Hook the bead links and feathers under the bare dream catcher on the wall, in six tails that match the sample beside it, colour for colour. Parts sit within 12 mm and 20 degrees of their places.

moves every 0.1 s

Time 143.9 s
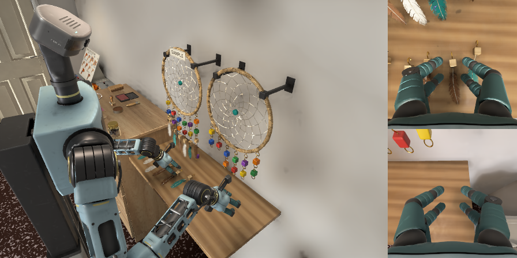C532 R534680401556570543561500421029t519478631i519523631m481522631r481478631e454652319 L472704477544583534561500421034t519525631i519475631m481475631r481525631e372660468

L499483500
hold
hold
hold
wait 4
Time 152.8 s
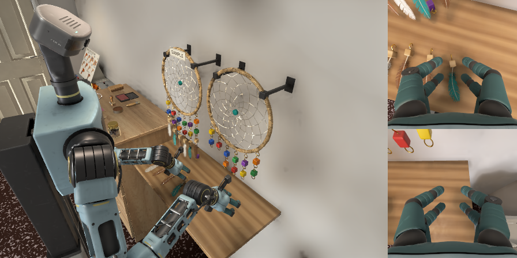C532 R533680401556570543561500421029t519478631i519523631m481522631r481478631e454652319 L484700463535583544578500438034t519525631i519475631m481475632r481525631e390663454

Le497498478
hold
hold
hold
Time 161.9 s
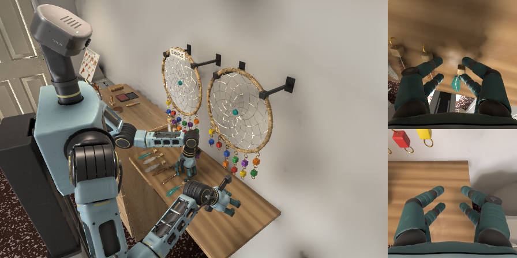C532 R534680401556570543561500421029t519478631i519523631m481522631r481478631e454652319 L486710469482598498573512432033t519525631i519475631m481475631r481525631e419654473

L499508500
L501506498
L503505496
L505506494499500498500
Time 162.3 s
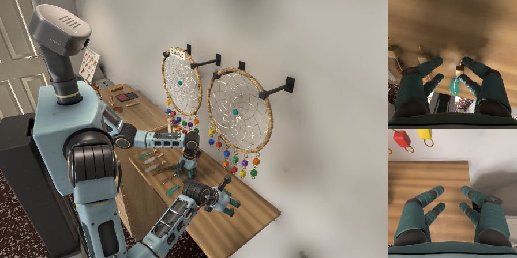C532 R533680401556570543561500421029t519478631i519523631m481522631r481478631e454652319 L487712468482598498573512432033t519525631i519475631m481475631r481521629e420653472

L507507493498500497500r500504502
L508508492496500495500r500507503
L509508492495500495500r500508503
L509507494495500494500
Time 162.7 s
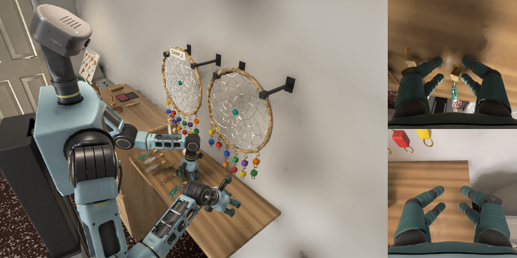C532 R534680401556570543561500421029t519478631i519523631m481522631r481478631e454652319 L490715465487599493573505432033t519525631i519475631m481475631r481527632e421653471

L509505496495500495500t500494500i500505500m500505500r500495500
L506503498497500496500
Lr500493499
Lt500495500i500505500m500505500r500493499
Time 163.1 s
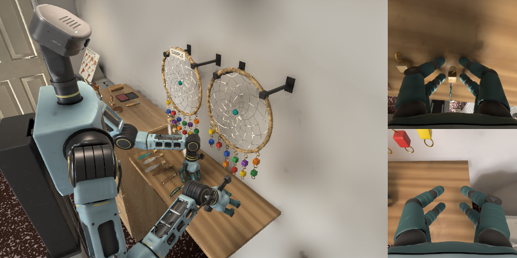C532 R533680401556570543561500421029t519478631i519523631m481522631r481478631e454652319 L493716464491599490573500432023t519519631i519479631m481479631r481522631e422653470

Lt500495500i500504500m500504500r500494499
L499501501t500495500i500504500m500504500r500495500
Lt500495500i500504500m500504500r500495500
Lt500495500i500504500m500504500r500496500
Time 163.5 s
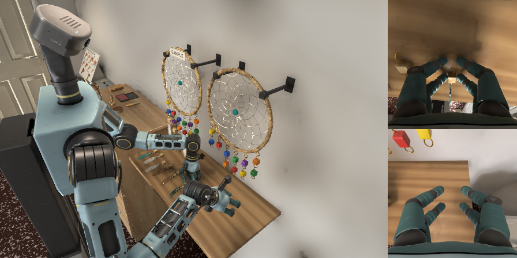C532 R533680401556570543561500421029t519478631i519523631m481522631r481478631e454652319 L493716464491599490573500432014t519514631i519484631m481483631r481516631e422653470

Lt500495500i500504500m500505500r500495500
Li500504500m500499500r500500499
Li500504501m500499500r500500499
Lt500490495i500514494m500516493r500484493
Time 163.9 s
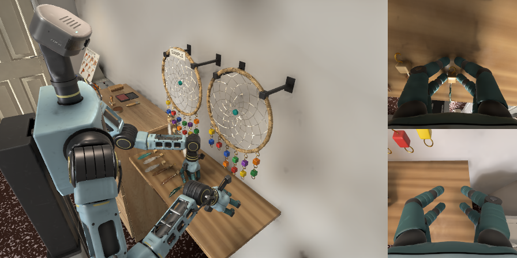C532 R533680401556570543561500421029t519478631i519523631m481522631r481478631e454652319 L493716464491599490573500432006t519510631i519488631m481483631r481516631e422653470

Lt500482490i500526485m500531484r500470484
Lt500479487i500530479m500536478r500465479
Lt500485491i500523484m500533481r500468481
Li500522485m500532481
hold
Li500523485r500468481
hold
Lt500488493i500519487m500529484r500471484
Lt500494496i500511493m500521490r500479490
Lt500501500i500501499m500512496r500488496
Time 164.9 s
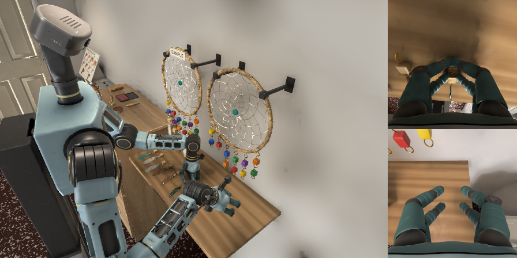C532 R533680401556570543561500421029t519478631i519523631m481522631r481478631e454652319 L493716465491599490573500432000t519505628i519494628m481486631r481514630e422653470

Lt500506502i500494502m500504499r500496499
Li500494502r500495499
hold
Lt500491496i500512494m500520491r500480491
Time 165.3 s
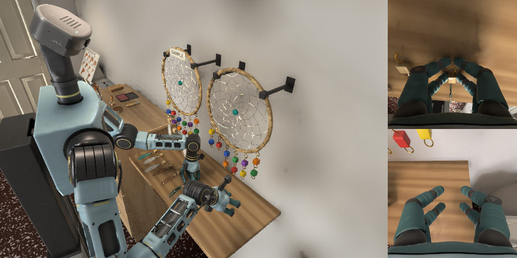C532 R533680401556570543561500421029t519478631i519523631m481522631r481478631e454652319 L493716465491599490573500432004t519510630i519490629m481485631r481515631e422653470

Lt500480489i500527482m500534480r500466479
Lt500477485i500533475m500540472r500460471
Lt500483489i500525481m500537475r500463475
Lt500490494i500517489m500530483r500470483
Lt500496498i500508495m500521490r500479490
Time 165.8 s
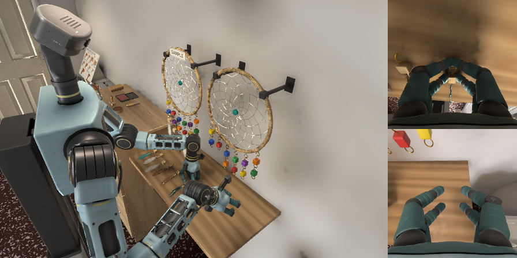C532 R533680401556570543561500421029t519478631i519523631m481522631r481478631e454652319 L493716465491599490573500432000t519505627i519495627m481486631r481513631e422653470

Lt500502501i500499500m500512495r500488495
Lt500507503i500491503m500504499r500496499
hold
Lt500499500i500501500m500512496r500488496
Lt500486493i500520489m500528486r500472486
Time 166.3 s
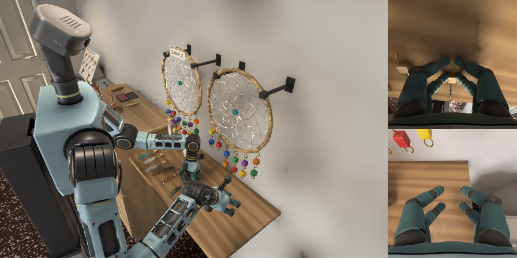C532 R533680401556570543561500421029t519478631i519523631m481522631r481478631e454652319 L493716465491599490573500432006t519511630i519488629m481485631r481515631e422653470

Lt500476485i500533476m500540473r500460473
Li500529478m500540472r500460471
Lt500487492i500520487m500533479r500466479
Lt500493496i500511493m500526486r500474486
Lt500499500i500503499m500517493r500483493
Lt500506503i500493503m500507498r500493498
Lt500507503i500491503m500504498r500495498
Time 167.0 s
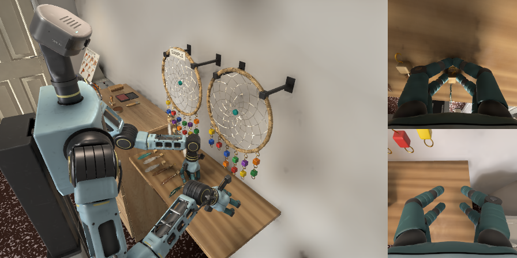C532 R533680401556570543561500421029t519478631i519523631m481522631r481478631e454652319 L493716465491599490573500432000t519507628i519493627m481485631r481514631e422653470

Li500492503m500505498r500495498
Lt500493496i500510495m500520490r500480490
Lt500480489i500527483m500534479r500466479
Lt500476485i500534476m500540472r500460471
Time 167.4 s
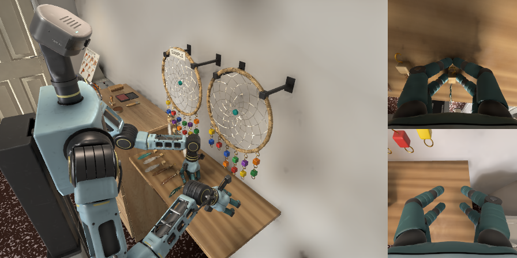C532 R533680401556570543561500421029t519478631i519523631m481522631r481478631e454652319 L493716465491599490573500432000t519506627i519495626m481486631r481514631e422653470

Lt500484490i500524483m500537476r500463475
Lt500490495i500515491m500530484r500471483
Lt500497499i500506497m500521490r500479490
Lt500503502i500497502m500512496r500488496
Lt500508503i500490504m500504499r500496499
hold
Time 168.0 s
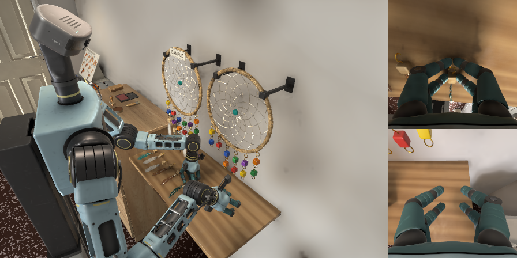C532 R533680401556570543561500421029t519478631i519523631m481522631r481478631e454652319 L493716465491599490573500432004t519510629i519490628m481485631r481515631e422653470

Lt500499500i500500499m500512496r500488496
Lt500485493i500520489m500528486r500472485
Lt500476486i500534477m500540473r500461473
Lt500479487m500540472r500460471
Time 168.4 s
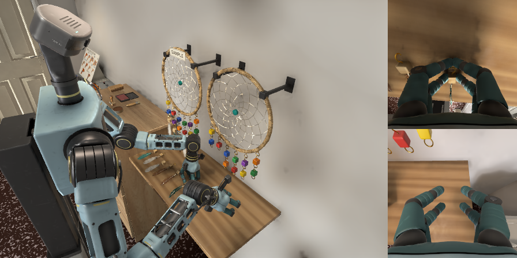C532 R533680401556570543561500421029t519478631i519523631m481522631r481478631e454652319 L493716465491599490573500432000t519506627i519495625m481486631r481514631e422653470

Lt500487492i500519488m500534479r500467479
Lt500493496i500511494m500526486r500474486
Lt500499500i500502499m500517493r500483493
Lt500506502i500493503m500507497r500493497
Lt500507503i500490504m500504498r500495498
Lr500495498
Lt500495498i500507497m500517493r500483493
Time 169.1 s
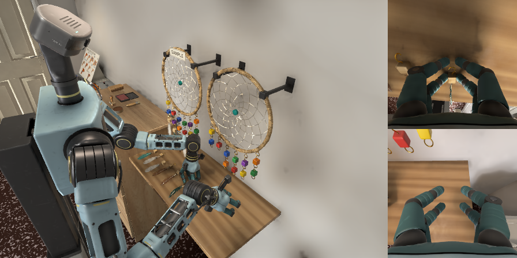C532 R533680401556570543561500421029t519478631i519523631m481522631r481478631e454652319 L493716465491599490573500432009t519512630i519487629m481484631r481515631e422653470

Lt500482490i500525485m500532482r500468482
Lt500475485i500534476m500541472r500460472
Lt500481488i500526480m500540472
Lt500488494i500518489m500533481r500467480
L499498500t500494497i500509495m500525487r500475487e501499504
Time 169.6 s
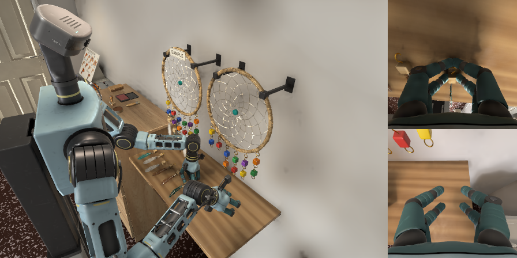C532 R533680401556570543561500421029t519478631i519523631m481522631r481478631e454652319 L493716465491599490573500432000t519505626i519495625m481486631r481513631e422653470

L499495500t500500501i500501500m500516494r500484493
L498488501t500507503i500491504m500506498r500494498
L497480501500502500500t500508503i500490504m500505498r500495498
L491473502499508499500t500506502m500505498r500495498
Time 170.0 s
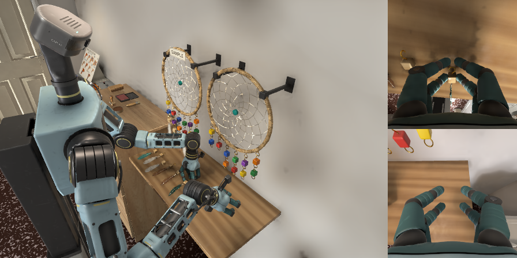C532 R533680401556570543561500421029t519478631i519523631m481522631r481478631e454652319 L493713465491599490573500432005t519511629i519490628m481485631r481515631e421653472

L484470503499517498500t500492497i500511495m500520491r500480491
L472471506498531496500t500479489i500528483m500534480r500466479
L461474509497544495500t500475485i500534476m500540472r500460472
L454478513497555494500t500484490i500523483m500537475r500463475e461503537
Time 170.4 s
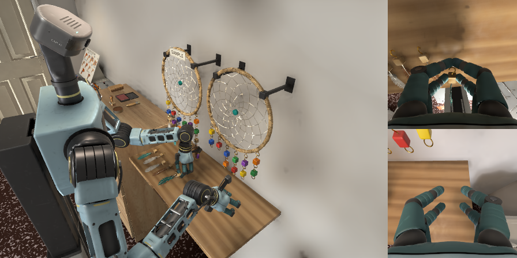C532 R533680401556570543561500421029t519478631i519523631m481522631r481478631e454652319 L484703466493599492544496410000t519505627i519496625m481486631r481513631e414656477

L453482516497560494500t500491495i500515491m500530483r500471483e460498543
L456487518497563494500t500497499i500506497m500521490r500479490
L459490520497564495500t500503501i500497501m500512495r500488495
L463493521498565495500t500508503i500489504m500504498r500496498
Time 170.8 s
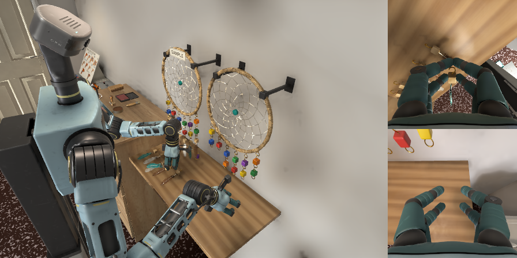C532 R533680401556570543561500421029t519478631i519523631m481522631r481478631e454652319 L470698472495600494476493403000t519508628i519494626m481485631r481514631e400654490

L466494522498565495500m500505499
L469496522498565495500t500499500i500500501m500512495r500488495
L472497522499565496500t500485493i500520490m500528486r500472486
L475499521499564496500t500475485i500534477m500540473r500461473
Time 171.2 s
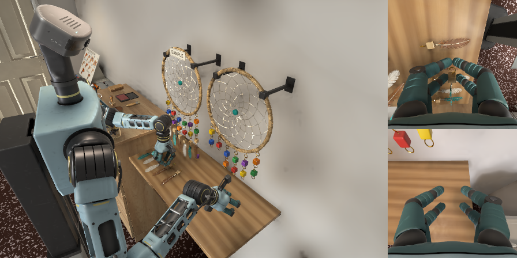C532 R533680401556570543561500421029t519478631i519523631m481522631r481478631e454652319 L460697479497600496417495445000t519506627i519494626m481485631r481514631e390647503

L478500521500564496500t500479487i500530478m500540472r500460472
L480502520500564497500t500487493i500520487m500534480r500467480
L482504519500564497500t500493497i500511494m500525487r500475487
L485507519500564497500t500500501i500502499m500517493r500483493
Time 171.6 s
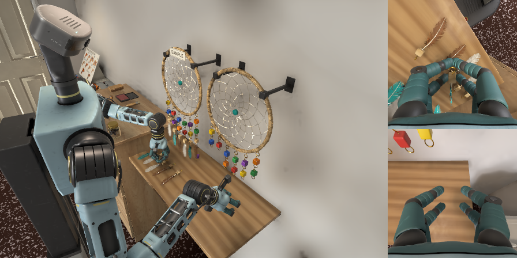C532 R533680402556570543561500421029t519478631i519523631m481522631r481478631e454652319 L454698485498600498400498505000t519505627i519495625m481486631r481513631e384639511

L487510519501562497500t500506503i500493503m500507498r500493498
L489511517501557498500t500507503i500490504m500504499r500495499
L491511515502549498500i500492503m500505498
L494508510501535499500t500493496i500510495m500520491r500480491
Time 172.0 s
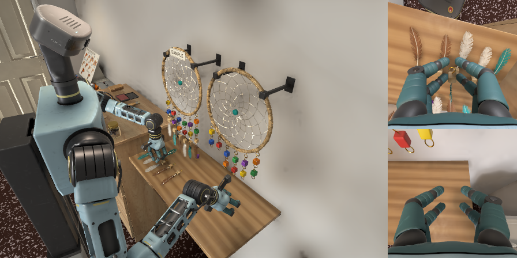C532 R533680402556570543561500421029t519478631i519523631m481522631r481478631e454652319 L451701491500600500428500570009t519512630i519487629m481485631r481515631e380632516

L496505506501522499500t500480489i500528483m500534479r500466479
L498502502500511500500t500476485i500534476m500540472r500460471
Lt500484491i500523484m500537476r500463475
Lt500490495i500515491m500530483r500470483
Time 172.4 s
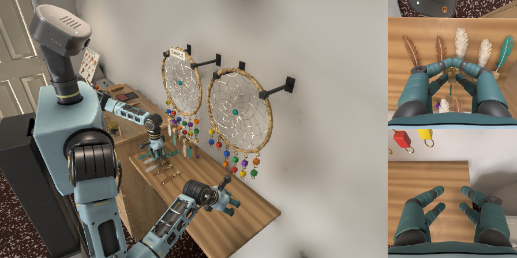C532 R533680402556570543561500421029t519478631i519523631m481522631r481478631e454652319 L450702492500600500439500579000t519505626i519495625m481486631r481513631e380631517

Lt500497499i500506497m500521490r500479490
Lt500503501i500497501m500512495r500488495
Lt500507503i500490504m500504499r500496499
Lt500507503
Lt500499500i500500501m500512495r500488495
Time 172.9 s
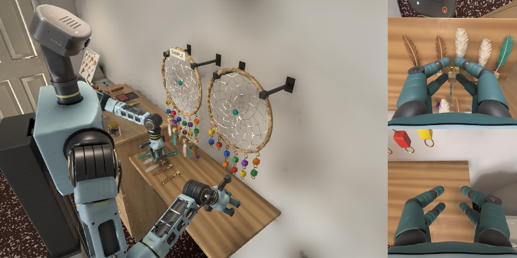C532 R533680402556570543561500421029t519478631i519523631m481522631r481478631e454652319 L450702492500600500439500579008t519512630i519488629m481484631r481515631e380631517

L499499499t500486493i500520489m500528485r500472485
L499499498t500476485i500533476m500540473r500460472
Lt500480487i500529478m500540472r500460471
Lt500487493i500519487m500533480r500467479
Lt500494497i500511494m500525487r500474486
Lt500500501i500502499m500517493r500483492
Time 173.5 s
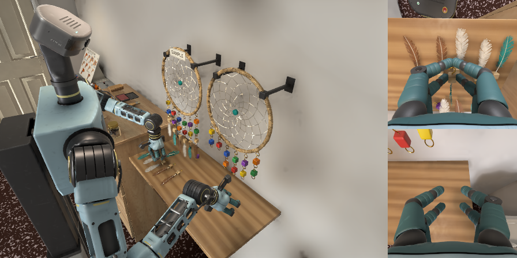C532 R533680402556570543561500421029t519478631i519523631m481522631r481478631e454652319 L450702492500600500439500579000t519505626i519495625m481486631r481513631e380631517

Lt500506503i500492503m500507498r500493497
Lt500507503i500490504m500504499r500496499
hold
Lt500492496i500511494m500522490r500478490
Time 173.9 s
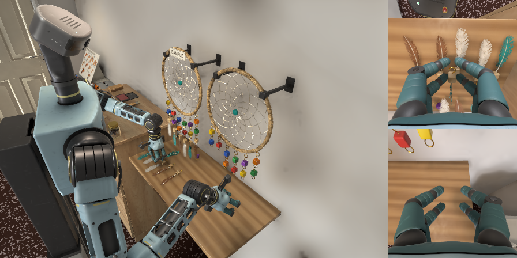C532 R533680402556570543561500421029t519478631i519523631m481522631r481478631e454652319 L450702492500600500439500579008t519512630i519487629m481485631r481515631e380631517

Lt500479488i500529482m500535478r500464478
Lt500476485i500534476m500540472r500460471
Lt500485491i500522485m500536476r500463476
Lt500491496i500514492m500529484r500471484
Lt500497499i500505497m500520490r500480490
Lt500504502i500496502m500511496r500489496
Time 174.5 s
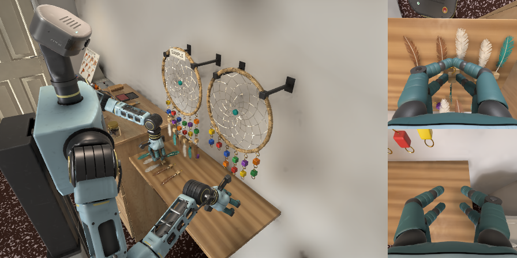C532 R533680402556570543561500421029t519478631i519523631m481522631r481478631e454652319 L450702492500600500439500579000t519506627i519495625m481486631r481514631e380631517

Lt500508503i500490504m500504498r500496498
Lt500507503
Lt500500501i500499501m500510496r500490496
Lt500486493i500518490m500526487r500474486
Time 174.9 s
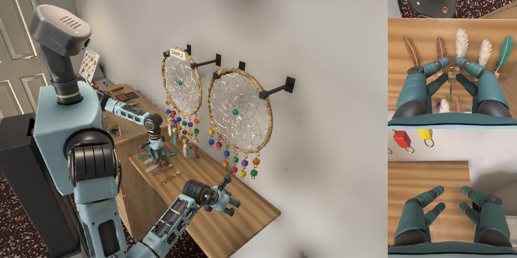C532 R533680402556570543561500421029t519478631i519523631m481522631r481478631e454652319 L450702492500600500439500579009t519512630i519487628m481485631r481515631e380631517

Lt500476486i500533478m500538475r500461474
Lt500478486i500530478m500540472r500460472
Lt500486492i500521487m500535478r500465478
Lt500492496i500512493m500527486r500473486
Lt500498500i500504499m500519492r500482492
Lt500505502i500494503m500509497r500491497
Lt500507503i500490504m500505499r500496499
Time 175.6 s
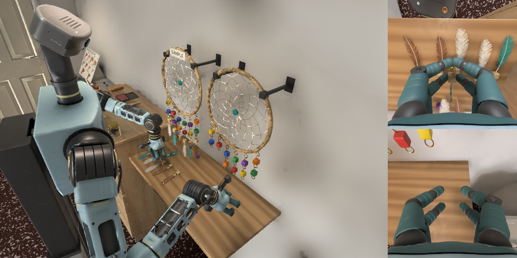C532 R533680402556570543561500421029t519478631i519523631m481522631r481478631e454652319 L450702492500600500439500579000t519507628i519494626m481485631r481514631e380631517

hold
Lt500495498i500506497m500517493r500483493
Lt500482491i500524486m500532482r500468482
Lt500475485i500534476m500541471r500460471
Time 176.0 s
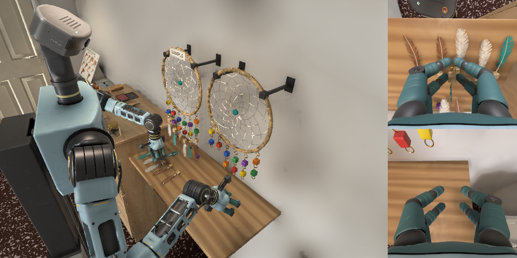C532 R533680402556570543561500421029t519478631i519523631m481522631r481478631e454652319 L450702492500600500439500579002t519509628i519491627m481485631r481514631e380631517

Lt500482488i500526481m500539472r500461472
Lt500489493i500517489m500532481r500468480
Lt500495497i500509495m500524488r500476488
L500499500t500501501i500499500m500515494r500485494
Lt500507503i500490504m500505498r500495498
L504501503t500507503i500490504m500505498r500495498
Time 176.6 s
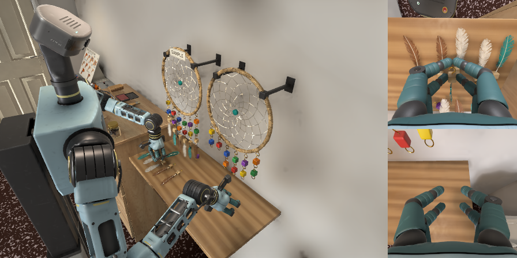C532 R533680402556570543561500421029t519478631i519523631m481522631r481478631e454652319 L450702492500600500439500579002t519509629i519491627m481485631r481514631e380631517

L510504508499500502500t500505502i500494503m500507498r500493498
L521509516498500502500t500490495i500514493m500523489r500477489
L531513523498500502500t500478488i500530481m500537477r500464477
L538516528501500499500t500476485i500533476m500540471r500460471
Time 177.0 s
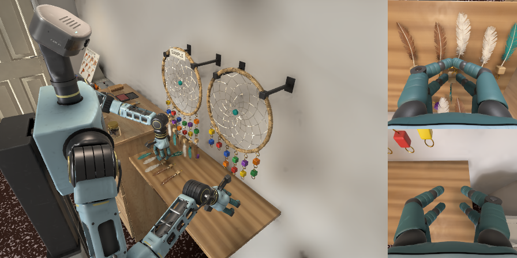C532 R533680402556570543561500421029t519478631i519523631m481522631r481478631e454652319 L456705497498600498439500579000t519505627i519495625m481486631r481514631e385633516

L541516530504500494500t500486491i500522485m500536477r500464476
L539515528508500490500t500492495i500513492m500528484r500472484
L535513526510500487500t500498499i500504498m500519491r500480491
L527515520509500489500t500504502i500495502m500510496r500490496
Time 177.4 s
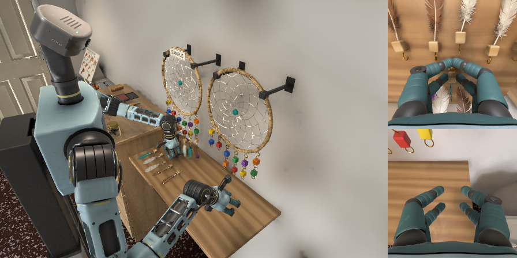C532 R533680402556570543561500421029t519478631i519523631m481522631r481478631e454652319 L469710506505600504439500579000t519506626i519495625m481486631r481514631e392637513

L520518515506500492500t500508504i500490505m500504499r500496499
L514516506503501495500t500507503i500491504r500495498
L511510497502502497500t500497499i500504499m500515494r500485494
L513503486501503498500t500483491i500523487m500531483r500470483
